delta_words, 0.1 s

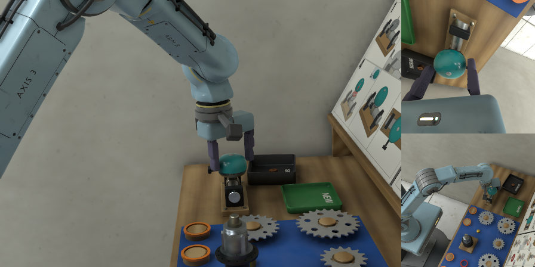R 3 355 960, 0 100 0, -84 0 -54, 69. Camera 440, -2 29 96, 100 8 0

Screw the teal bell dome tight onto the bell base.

R right 10 near 10 ccw 25
